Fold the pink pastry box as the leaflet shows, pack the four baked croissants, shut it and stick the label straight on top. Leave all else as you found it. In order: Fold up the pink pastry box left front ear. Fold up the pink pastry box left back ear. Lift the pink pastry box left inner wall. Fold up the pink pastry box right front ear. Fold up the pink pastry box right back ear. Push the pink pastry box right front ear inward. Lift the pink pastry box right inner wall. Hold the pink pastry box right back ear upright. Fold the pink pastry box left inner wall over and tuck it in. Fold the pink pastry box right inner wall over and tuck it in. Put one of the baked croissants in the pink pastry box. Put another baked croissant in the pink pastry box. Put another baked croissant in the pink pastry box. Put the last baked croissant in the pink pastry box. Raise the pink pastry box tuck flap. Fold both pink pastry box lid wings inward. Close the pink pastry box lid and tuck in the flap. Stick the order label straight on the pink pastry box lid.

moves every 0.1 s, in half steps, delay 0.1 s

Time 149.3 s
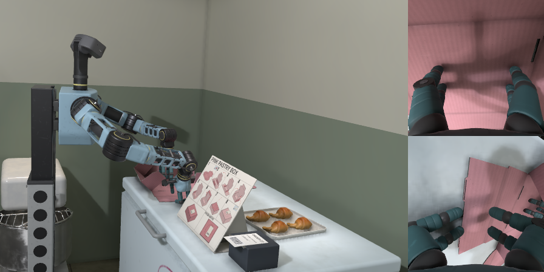C509 R478639710487586550458450575037t518474611i519527611m481527611r481472612e423572646 L460638777500600500479500598111t519566631i519435632m481435631r481566631e407581833

R493490507528504446500r500502498
R494490509525504445500 Lr500495503
R494492512523510446500r500503498 Li500500501m500501501
R495492513520516449500
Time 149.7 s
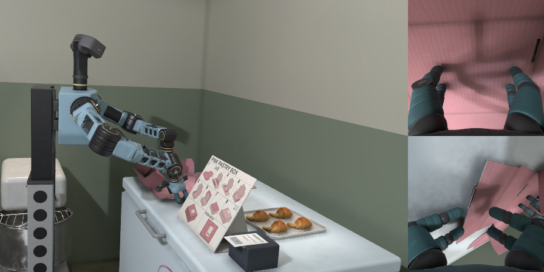C509 R478637711514577562445454570037t518474611i519527611m481527611r481473612e414566638 L460638777500600500479500598111t518566631i519435631m481435631r481566631e407581833

R496496515513526463500r500502498 Lr500494502
R499498516508532480500 Lm500500501
R500500514503538493500 Li500500499
R502500516502542499500r500502498 Lt500498501m500501500
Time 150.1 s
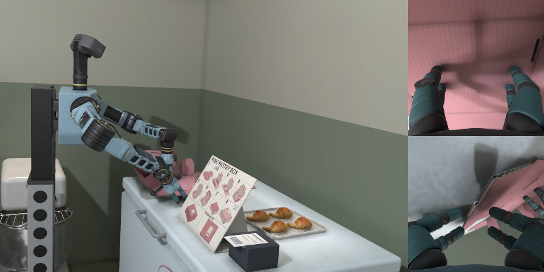C509 R479637712537569562448460575037t518474611i519527611m481527611r481473611e409561634 L460638777500600500479500598111t518565631i519434632m481434632r481566632e407581833

R502498516502546499500 Lt500499502m500501500
R504498516502554499500r500502498
R508498519503560498500
R511496519503564498500e509542513 Li500499501
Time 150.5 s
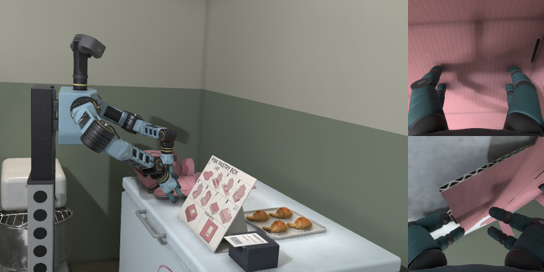C509 R480637713552569550469460587036t518474610i519527611m481527611r481473611e408562634 L460638777500600500478500598111t518566632i519435631m481435631r481566631e407581833

R516490516503558505500 Li500499500
R523478511507544524500 Lt501498500m500500499r500495501
R522472506511526543500
R516472506514512557500 Li500499500
